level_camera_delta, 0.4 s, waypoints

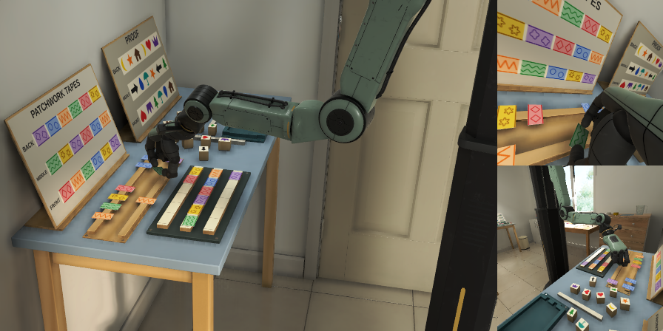R -208 728 1466, -12 99 -2, -58 -5 81, 20, tips 22 29 129, 23 83 131, 8 52 84, -13 50 75. Base. Camera 1565, 1 43 90, 100 -3 0

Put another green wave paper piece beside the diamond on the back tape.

R536502474496549506499t500501500i500498500m500500501r500499501 B500500500
